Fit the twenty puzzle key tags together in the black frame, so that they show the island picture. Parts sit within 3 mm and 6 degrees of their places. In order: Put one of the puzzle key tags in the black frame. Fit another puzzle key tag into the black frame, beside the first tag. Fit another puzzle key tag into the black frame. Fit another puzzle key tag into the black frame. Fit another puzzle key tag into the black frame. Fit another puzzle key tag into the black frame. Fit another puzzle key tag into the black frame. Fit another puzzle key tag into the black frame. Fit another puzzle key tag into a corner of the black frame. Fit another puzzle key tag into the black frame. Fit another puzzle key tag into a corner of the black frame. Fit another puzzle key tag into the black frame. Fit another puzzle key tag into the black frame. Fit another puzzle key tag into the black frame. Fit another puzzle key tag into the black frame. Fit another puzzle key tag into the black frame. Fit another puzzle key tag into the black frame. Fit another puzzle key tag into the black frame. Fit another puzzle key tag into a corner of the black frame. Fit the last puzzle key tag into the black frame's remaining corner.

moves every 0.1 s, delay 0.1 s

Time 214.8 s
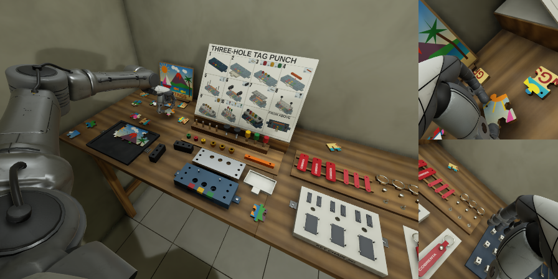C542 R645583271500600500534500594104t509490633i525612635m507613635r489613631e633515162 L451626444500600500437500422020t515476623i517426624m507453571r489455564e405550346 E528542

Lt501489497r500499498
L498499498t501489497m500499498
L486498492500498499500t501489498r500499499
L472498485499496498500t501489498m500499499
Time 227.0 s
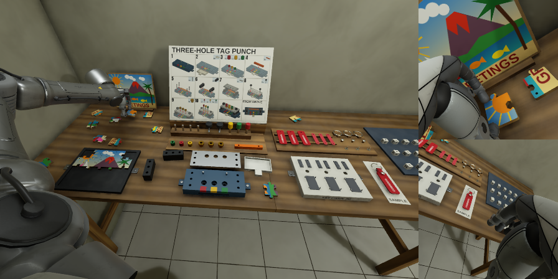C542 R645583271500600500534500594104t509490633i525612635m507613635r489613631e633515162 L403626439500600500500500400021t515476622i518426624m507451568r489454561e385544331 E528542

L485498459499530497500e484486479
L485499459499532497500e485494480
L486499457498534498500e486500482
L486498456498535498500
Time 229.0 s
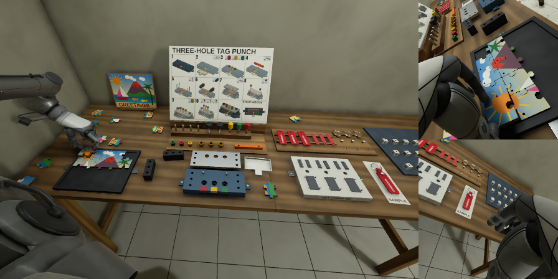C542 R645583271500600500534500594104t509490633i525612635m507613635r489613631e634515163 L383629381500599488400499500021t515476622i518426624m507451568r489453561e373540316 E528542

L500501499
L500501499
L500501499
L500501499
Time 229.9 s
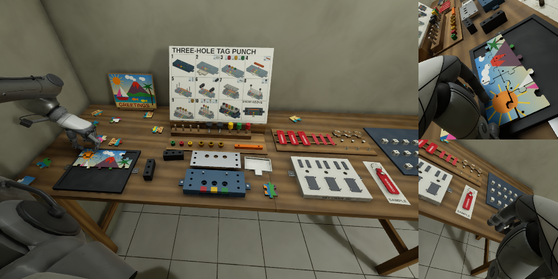C542 R645583271500600500534500594104t509490633i525612635m507613635r489613631e634515163 L382630381500599488400500500021t515476622i518426624m507451568r489453561e373541316 E528542

L501500499t500497499i500503499
Lt500501500i500499500
hold
L500499499t500502500i500498500
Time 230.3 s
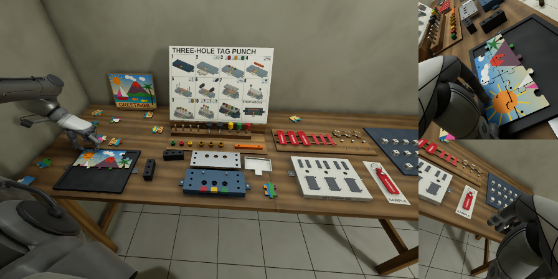C542 R645583271500600500534500594104t509490633i525612635m507613635r489613631e634515163 L383631381500599488400500500021t515476622i518426624m507451568r489453561e373541316 E528542

Lt499503500i499496500m500501504r500501503
Lt500502500m500501506r500501505
Lt500501500m500500506r500501506
Lt500499500m500500507r500501505
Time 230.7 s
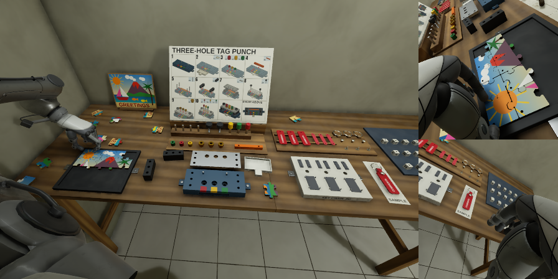C542 R645583271500600500534500594104t509490633i525612635m507613635r489613631e634515163 L383631381500599488400500500025t515478622i517422624m507452571r489454564e373541316 E528542

L500495499m500500506r500502504
L500491499t500501500i500498500m500501504r500502504
L500485498t499504500i499496500m500500502
L500482498
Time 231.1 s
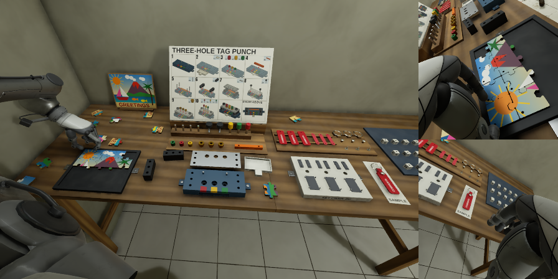C542 R645583271500600500534500594104t509490633i525612635m507613635r489613631e634515163 L382629381500599488400500500025t515478622i517421624m507453579r489456570e373540316 E528542

L500482499
L501486499i500499500
L500491499
L500496499
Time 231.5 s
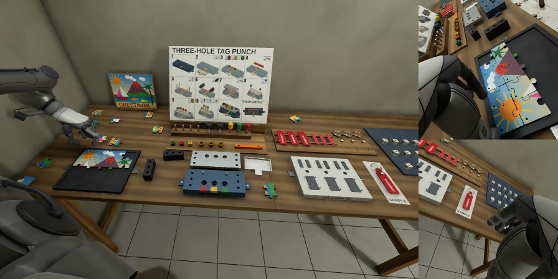C542 R645583271500600500534500594104t509490633i525612635m507613635r489613631e634515163 L382623381500599488400500500030t514482622i516417624m507453580r489457571e373536315 E528542

hold
hold
L497500511501493500500
L494501524503487500500
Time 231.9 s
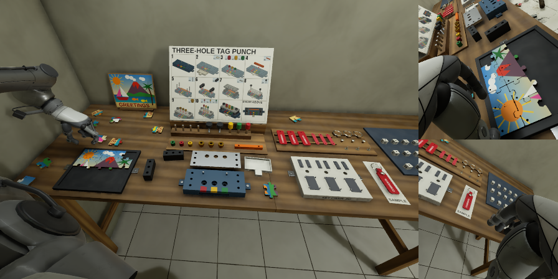C542 R645583271500600500534500594104t509490633i525612635m507613635r489613631e634515163 L382622381500599488400500499031t514482622i516417624m507453580r489457571e373536315 E528542

L492502535505482501500
L491503540506479501500
L490502542506478501500e508514514
L491502539505480502500
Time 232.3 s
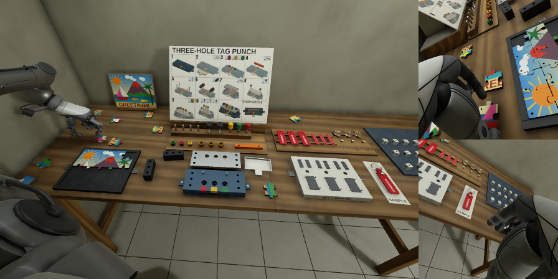C542 R645583271500600500534500594104t509490633i525612635m507613635r489613631e634515163 L379624397502600494404500472031t514482622i516417624m507453580r489457571e375542318 E528542

L493501531504484502500
L495501521504488502500
L497499511503493501500
hold
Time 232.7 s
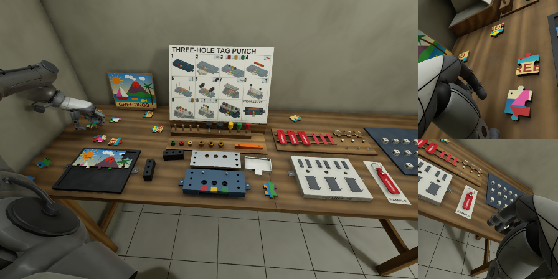C542 R645583271500600500534500594104t509490633i525612635m507613635r489613631e634515162 L376624408501600499411500454031t514482622i516417624m507453580r489457571e378546323 E528542

hold
L500499499
hold
L501499499500502500500
L505502496500510500500
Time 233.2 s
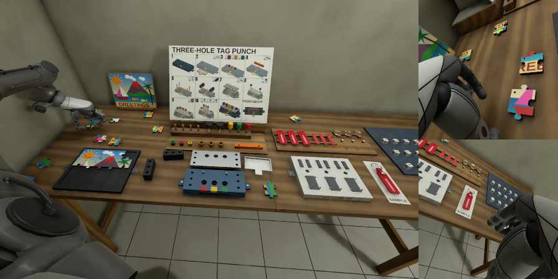C542 R645583271500600500534500594104t509490633i525612635m507613635r489613631e634515162 L376624409500600500412500452031t514482622i516417624m507453580r489457571e378546323 E528542

L509504493500519500500
L511506491500525500500
L512506491500527500500
L512507491500527500500
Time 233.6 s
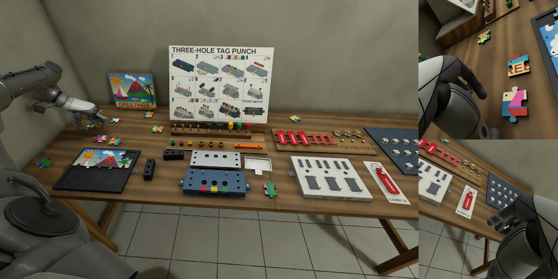C542 R645583271500600500534500594104t509490633i525612635m507613635r489613631e634515162 L379626407501600500404501474031t514482622i516417624m507453580r489457571e381551327 E528542

L511507491500526501500
L509509492500521501500
L507511495500514500500
L504510496499507500500
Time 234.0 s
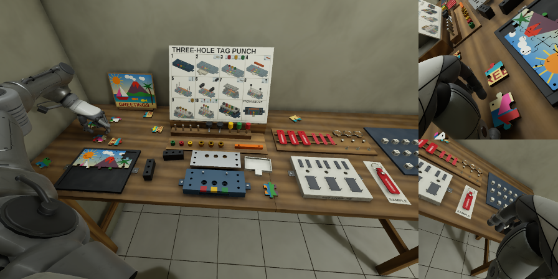C542 R645583271500600500534500594104t509490633i525612635m507613635r489613631e634515162 L383629404500600501400500506031t514482622i516417624m507453580r489457571e386557332 E528542

L501507498t500498500i500502500
Lt501495500i501505500
hold
Li501505500
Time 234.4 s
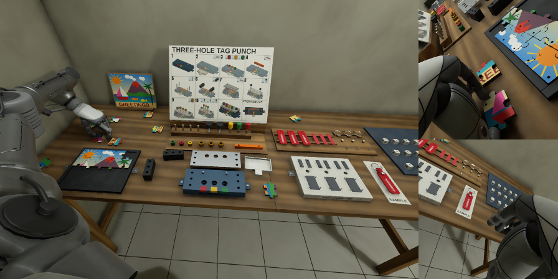C542 R645583271500600500534500594104t509490633i525612635m507613635r489613631e634515162 L384633404500600500401500515029t515481622i516418624m507453580r489457571e389560335 E528542

Li500505500
Lt500498500i500505500
Lt501496500i501505500
Lt500498499i500502499
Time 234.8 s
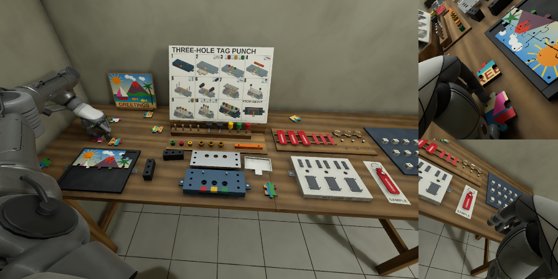C542 R645583271500600500534500594104t509490633i525612635m507613635r489613631e634515162 L384633404500600500401500515022t515477622i517425624m507453580r489457571e389560335 E528542

Lt500496499i501505498m500500498r500500498
Lt500496499m500500496r500500497
Lt501494499i501505499r500500497
L501497498i501506498m500500497r500500497
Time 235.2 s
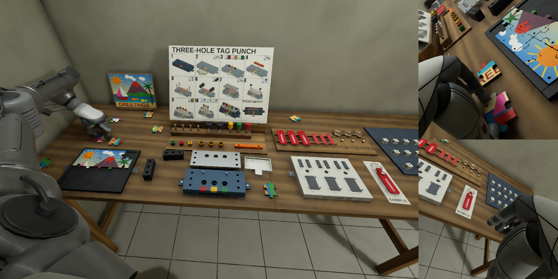C542 R645583271500600500534500594104t509490633i525612635m507613635r489613631e634515162 L384633404500600500401500515021t515476622i518426623m507452579r489456570e389560335 E528542

L501493498t501493499i501507498m500500497r500500497
L500488499t501492499m500500497r500500497e500491500
L500484499t501491498i501508497m500500497r500499497
L500483499t501490498i501509497m500500497
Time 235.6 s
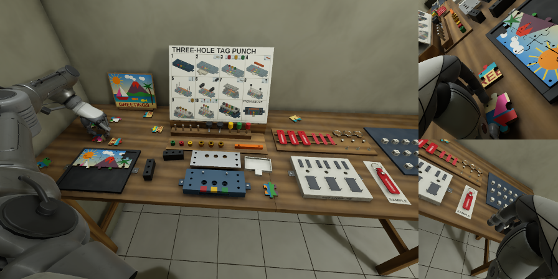C542 R645583271500600500534500594104t509490633i525612635m507613635r489613631e634515162 L384631404500600500401500515021t515476622i518426624m507452574r489456566e389558334 E528542

L501486498t501489498i501510497m500500497r500499498
hold
L500496498t501489497i502511496m500499498r500499498
L500499499
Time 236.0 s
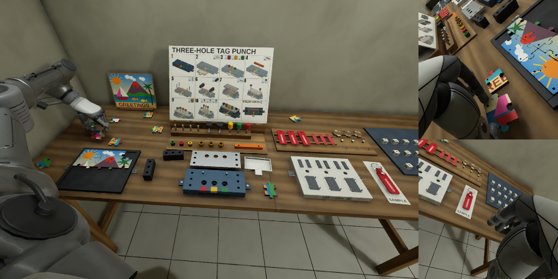C542 R645583271500600500534500594104t509490633i525612635m507613635r489613631e634515162 L384626404500600500401500515020t515476623i517426624m507452570r489455563e387555333 E528542

hold
Lt501490498m500500499r499499498
hold
hold
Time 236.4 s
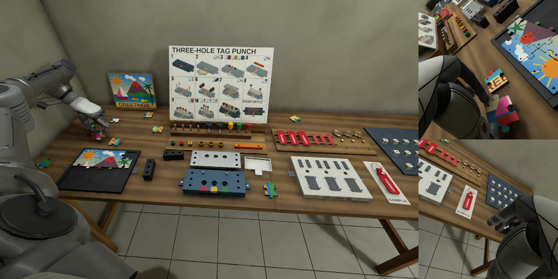C542 R645583271500600500534500594104t509490633i525612635m507613635r489613631e634515162 L384626404500600500401500515021t515475622i518426624m507451569r489454561e387555333 E528542

Le499506498
Le498509497
Le497514495
Le498514496
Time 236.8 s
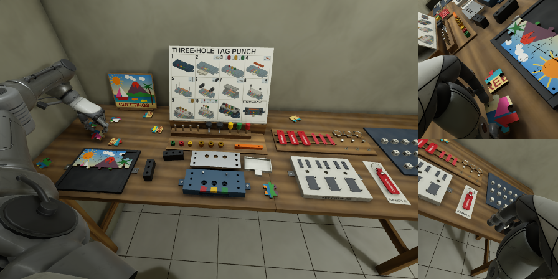C542 R645583271500600500534500594104t509490633i525612635m507613635r489613631e634515162 L384626404500600500401500515021t515476623i518426624m507452568r488454560e387557333 E528542

Le499516497
L501498499e500517498
Le501518498
Le503519499
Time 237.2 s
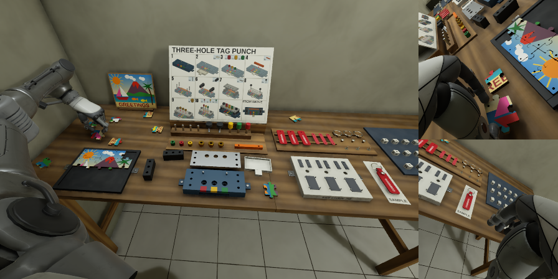C542 R645583271500600500534500594104t509490633i525612635m507613635r489613631e634515162 L384626404500600500401500515021t515476623i518426624m507452568r488454560e386563331 E528542

Le505520500
Le506518501
Le508518503
Le510518504
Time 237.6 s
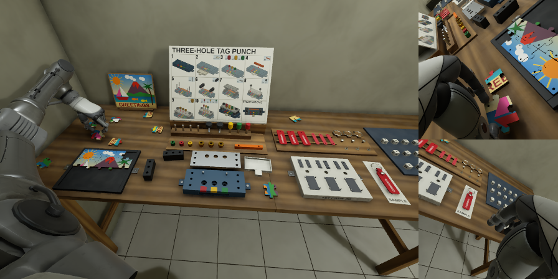C542 R645583271500600500534500594104t509490633i525612635m507613635r489613631e634515162 L384626404500600500401500515021t515476623i518426624m507452568r488454560e387571330 E528542

L500499497500498500500e506518500
L498499489498490501500e486513481
L496499479496480501500e466508460
L495498471495472500500e457507446
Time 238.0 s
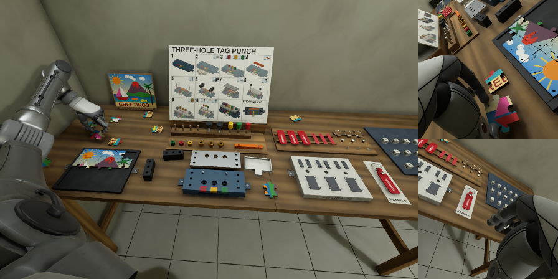C542 R645583271500600500534500594104t509490633i525612635m507613635r489613631e633515162 L384626403500600500401500512021t515476623i518426624m507452568r488454560e386577327 E528542

L496498467494467499500
L496499466494466497500
L496499466494466496500
L495499466495465496500
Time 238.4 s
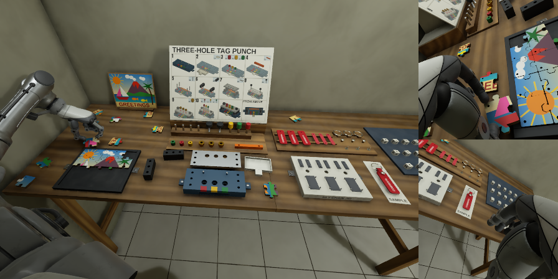C542 R645583271500600500534500594104t509490633i525612635m507613635r489613631e634515163 L382625390502600491406499466021t515476623i518426624m507452568r488454560e370581304 E528542

L495499466495465496500
L494499465495466495500
L494499466496467494500
L494500467496468494500
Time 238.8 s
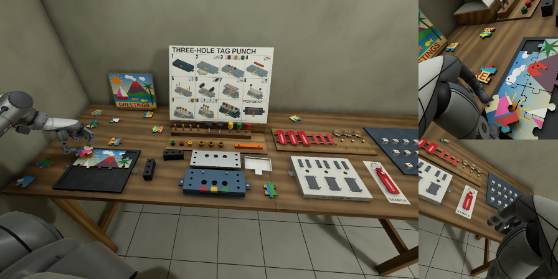C542 R645583271500600500534500594104t509490633i525612635m507613635r489613631e634515163 L380625376513598488434499424021t515476623i518426624m507452568r488454560e361585279 E528542

L495501468497469494500
L495503470498471495500
L496504473498474495500
L497505478499479496500
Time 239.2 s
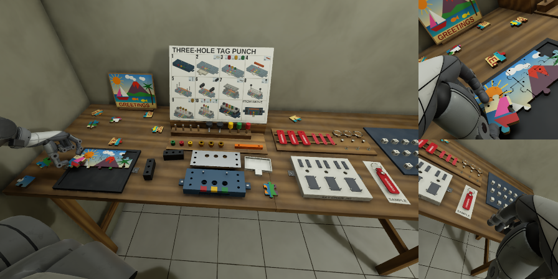C542 R645583271500600500534500594104t509490633i525612635m507613635r489613631e634515163 L378625365524597492469500405021t515476623i518426624m507452568r488454560e360589257 E528542

L498506483499484497500
L498504491500491498500
hold
hold
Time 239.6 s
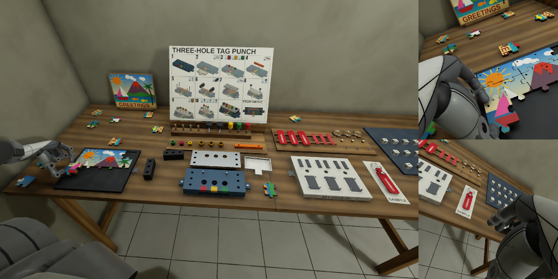C542 R645583272500600500534500594104t509490633i525612635m507613635r489613631e634515163 L377628357531595498497499400021t515476623i518426624m507452568r488454560e363593246 E528542

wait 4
L500500499
hold
hold
hold
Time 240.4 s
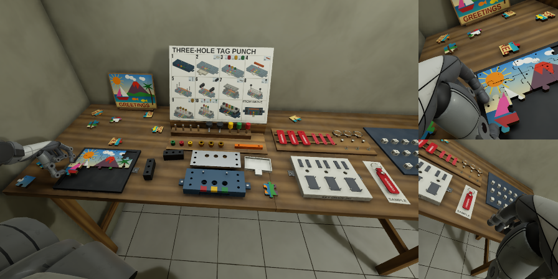C542 R645583272500600500534500594104t509490633i525612635m507613635r489613631e634515163 L377628357531595499498499400021t515476623i518426624m507452568r488454560e363594246 E528542

L499500499499500498500
L499501500499500496500
L499501500500500496500
L499500499500500498500
L499500499
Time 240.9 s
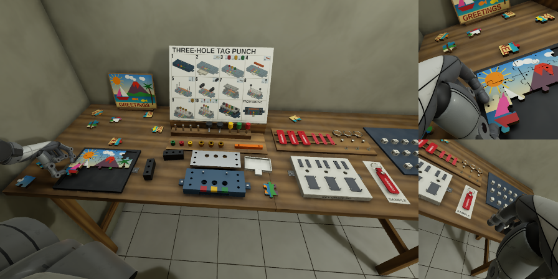C542 R645583272500600500534500594104t509490633i525612635m507613635r489613631e634515163 L377628357535594498498499400021t515476623i518426624m507452568r488454560e363594246 E528542

L500501499
L500501499
L500501499
L499502499
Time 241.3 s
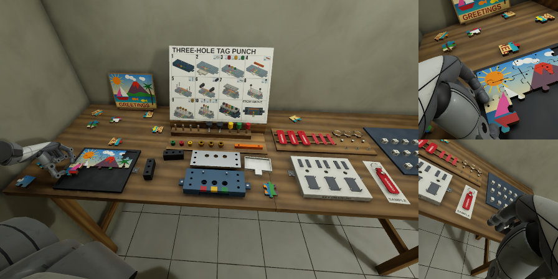C542 R645583272500600500534500594104t509490633i525612635m507613635r489613631e634515163 L377629357535594498498498400021t515476623i518426624m507452568r488454560e363594246 E528542

L500502499
hold
Lt502489497
hold
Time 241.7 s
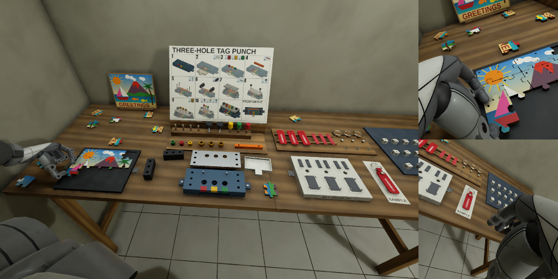C542 R645583272500600500534500594104t509490633i525612635m507613635r489613631e634515163 L377630357535594498498498400021t515476623i518426624m507452568r488454560e363595246 E528542

hold
L499500499
L499501499t502492498i501508498
Lt500497499i500503499
L500500500t500501500i500499500
hold
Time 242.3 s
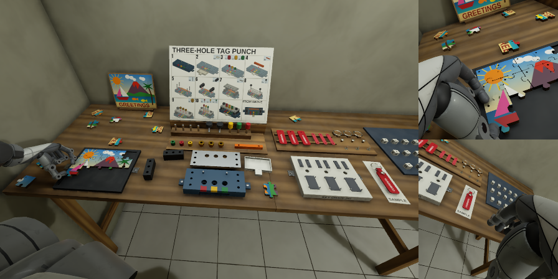C542 R645583272500600500534500594104t509490633i525612635m507613635r489613631e634515163 L377630357535594498498498400021t515476622i518426624m507452568r488454560e363595246 E528542

Lt500502500i500498500
Lt499503500i499496500m500501503r500501503
Lt500502500i499496500m500501507r500501505
Lt500500499m500502508r500501507
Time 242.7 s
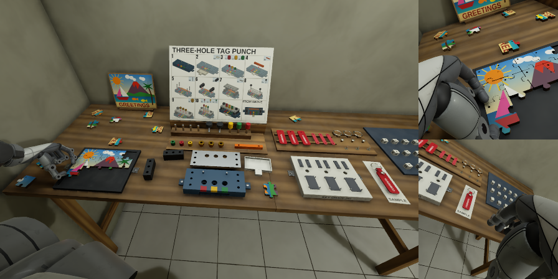C542 R645583272500600500534500594104t509490633i525612635m507613635r489613631e634515163 L377630357535594498498498400023t515477622i518424624m507452568r488454560e363595246 E528542

Lt500499500m500500507r501501506
L500496499i500500499m500500505r501501505
L500492499t500501500i500499499r500501504
L500486499t499504500i499496500
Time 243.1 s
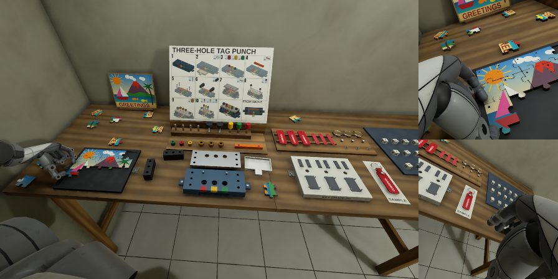C542 R645583272500600500534500594104t509490633i525612635m507613635r489613631e634515163 L377630357535594498498498400024t515478622i517421624m507453578r489456569e363595246 E528542

L500482499m500500501
L500482499
L500486499i500499500
L500492499
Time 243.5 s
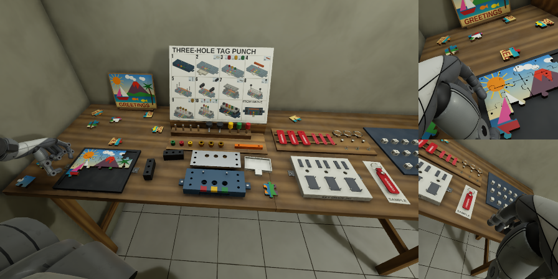C542 R645583272500600500534500594104t509490633i525612635m507613635r489613631e634515163 L377624357535594498498498400030t514481622i516417624m507453580r489456571e362592247 E528542

hold
hold
L507499514499500502500t500502502i500498502
L516498529499501504500t499505505i500495505
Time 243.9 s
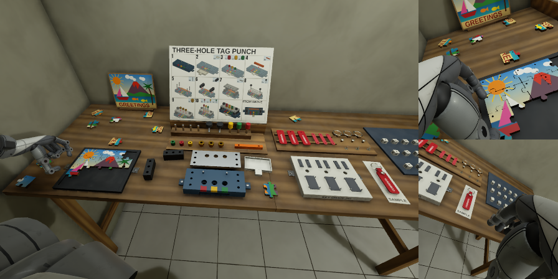C542 R645583272500600500534500594104t509490633i525612635m507613635r489613631e634515163 L377622357535594498498498400030t514482622i516417624m507453580r489456571e361591247 E528542

L523498541498501506500t498508508i500492508
L526498546498501507500t497511509i500491509
L528497549498501507500t498510506i500493506
L528497548499501507500t499504503
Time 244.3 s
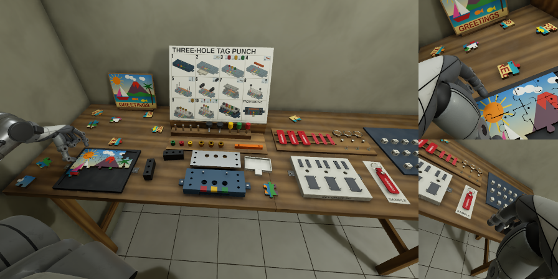C542 R645583272500600500534500594104t509490633i525612635m507613635r489613631e634515163 L384622370529595495497496400041t513489629i516409631m507453580r489456571e360588264 E528542

L527497548499501507500t499502501
L527498548499501507500t500499500
L528497548499502507500
L528497548499502508500
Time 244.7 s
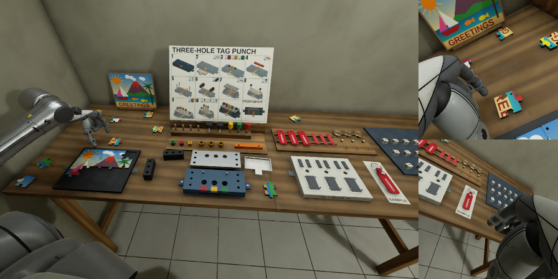C542 R645583271500600500534500594104t509490633i525612635m507613635r489613631e634515163 L396621393518598491496491400050t511495634i516404635m507453580r489456571e363582287 E528542

L528497548499501507500
L528497548500501507500
L527497547500501507500
L526497544499501507500
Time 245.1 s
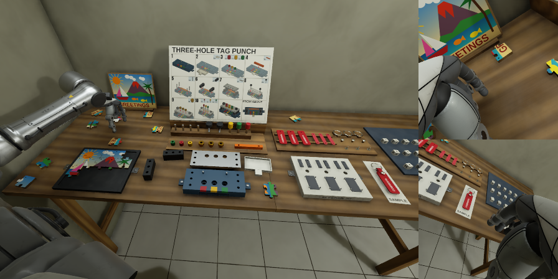C542 R645583271500600500534500594104t509490633i525612635m507613635r489613631e634515163 L407621413508599487494488401049t511494634i516404635m507453580r489456571e372577310 E528542

L522498536499501505500
L516498526500501504500
L509499513
hold
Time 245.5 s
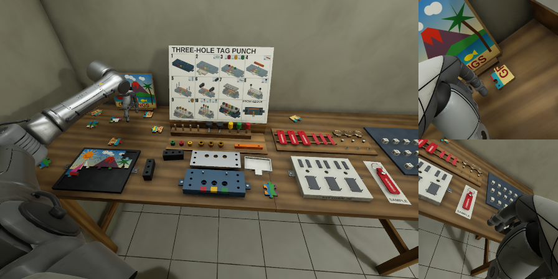C542 R645583271500600500534500594104t509490633i525612635m507613635r489613631e633515162 L415620428500599485494485401049t511494634i516404635m507453580r489456571e385578327 E528542

hold
hold
L506508507
L511516514
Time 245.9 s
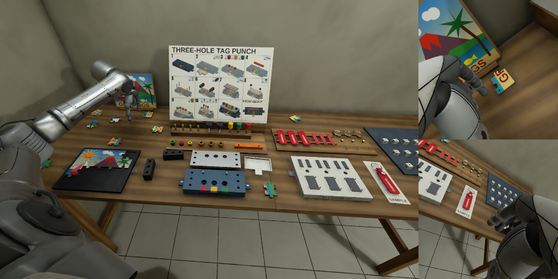C542 R645583271500600500534500594104t509490633i525612635m507613635r489613631e633515162 L417620429499599486494486401049t511494634i516404635m507453580r489456571e387578328 E528542

L511519512
L505515506
L501511501
L499505498
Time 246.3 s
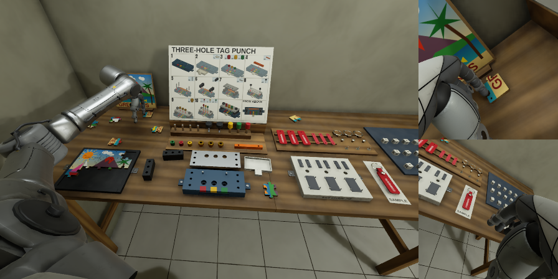C542 R645583271500600500534500594104t509490633i525612635m507613635r489613631e633515162 L420627433499599485494485401050t511494634i516404635m507453580r489456571e392582331 E528542

L498502491
L497501485i500499500
L496501482
L495500482i500501500
